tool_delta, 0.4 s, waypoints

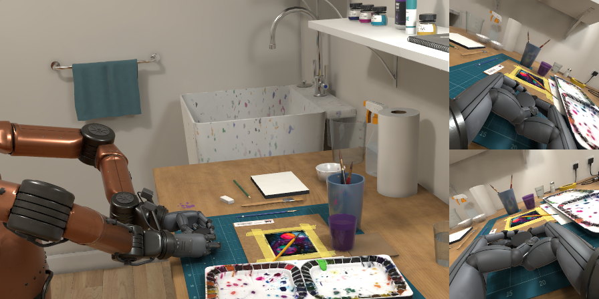R -78 630 1400, 34 38 86, 93 -1 -36, 20, tips 14 21 104, 20 49 104, 4 58 105, -9 38 48. L -73 607 1385, 64 29 -71, -74 0 -67, 16, tips 11 -16 103, 15 -48 104, 5 -40 53, -8 -36 47. Camera 656, -2 28 96, 100 6 0

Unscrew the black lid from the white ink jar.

R499500502497501501486t498545474i497485493m500477486r500499499 L500498502508500498485t510451473i506531476m500502499r500501501
